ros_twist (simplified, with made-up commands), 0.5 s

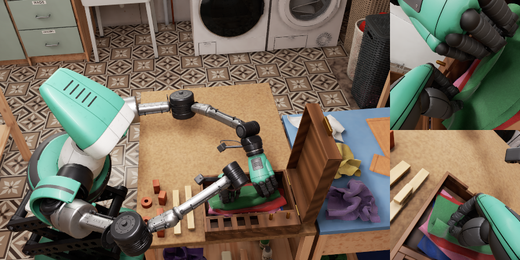R 618 -62 54, 0 -18 -98, -24 95 -17, 0, tips 14 46 122, 22 56 126, 3 48 125, -12 47 122, -28 49 110. L 743 -8 46, 34 -9 -94, -18 97 -16, 0, tips 14 -37 125, 19 -50 125, 4 -49 126, -12 -47 122, -27 -49 109. Base. Camera 716 -871 1171, -16 70 -70, 98 18 -4

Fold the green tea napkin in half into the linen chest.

right_twist: {linear: {x: 0.003, y: -0.010, z: -0.010}, angular: {x: -0.02, y: 0.00, z: 0.00}}
right_gripper: {position: 0.000}
right_thumb: {thumb_x: 0.000, thumb_y: 0.000, thumb_z: 0.000}
right_index: {index_x: 0.000, index_y: 0.000, index_z: 0.000}
right_middle: {middle_x: 0.000, middle_y: 0.000, middle_z: 0.000}
right_ring: {ring_x: 0.000, ring_y: 0.000, ring_z: 0.000}
right_little: {little_x: 0.000, little_y: 0.000, little_z: 0.000}
left_twist: {linear: {x: 0.002, y: -0.008, z: -0.009}, angular: {x: -0.02, y: 0.00, z: -0.02}}
left_gripper: {position: 0.000}
left_thumb: {thumb_x: 0.000, thumb_y: 0.000, thumb_z: 0.000}
left_index: {index_x: 0.000, index_y: 0.000, index_z: 0.000}
left_middle: {middle_x: 0.000, middle_y: 0.000, middle_z: 0.000}
left_ring: {ring_x: 0.000, ring_y: 0.000, ring_z: 0.000}
left_little: {little_x: 0.000, little_y: 0.000, little_z: 0.000}
cmd_vel: {linear: {x: 0.000, y: 0.000}, angular: {z: 0.000}}
